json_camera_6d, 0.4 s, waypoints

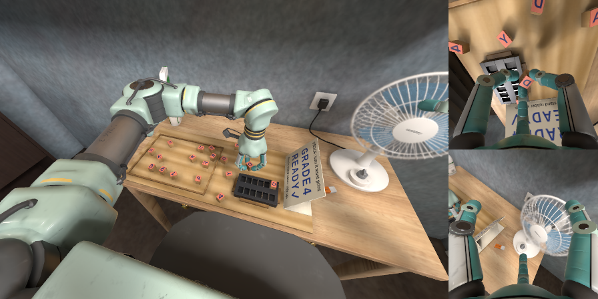R 419 -67 276, -11 -38 92, 99 6 14, 142, tips 0 -82 147, 71 41 147, -71 41 147. L 86 56 581, 0 68 73, -5 -73 68, 22, tips 0 21 146, 14 -8 145, -17 -11 147. Base. Head 16 47. Camera 545, 0 -68 -73
{"right": {"position": [0.419, -0.067, 0.276], "rotation": [0.106, -0.921, -0.374, 0.988, 0.056, 0.144], "gripper": 0.142, "thumb": [0.000, -0.082, 0.147], "index": [0.071, 0.041, 0.147], "middle": [-0.071, 0.041, 0.147]}, "left": {"position": [0.086, 0.056, 0.581], "rotation": [-0.999, 0.033, -0.032, -0.046, -0.733, 0.679], "gripper": 0.022, "thumb": [0.000, 0.021, 0.146], "index": [0.014, -0.008, 0.145], "middle": [-0.017, -0.011, 0.147]}, "base": [0.000, 0.000, 0.000], "head": [0.285, 0.815]}

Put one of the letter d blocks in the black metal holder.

{"right": {"position": [0.419, -0.067, 0.276], "rotation": [0.107, -0.921, -0.374, 0.988, 0.056, 0.144], "gripper": 0.142, "thumb": [0.000, -0.082, 0.147], "index": [0.071, 0.041, 0.147], "middle": [-0.071, 0.041, 0.147]}, "left": {"position": [0.089, 0.101, 0.536], "rotation": [-0.778, -0.460, 0.428, 0.629, -0.570, 0.529], "gripper": 0.007, "thumb": [0.000, 0.017, 0.145], "index": [0.014, -0.008, 0.144], "middle": [-0.014, -0.007, 0.145]}, "base": [0.000, 0.000, 0.000], "head": [0.284, 0.815]}
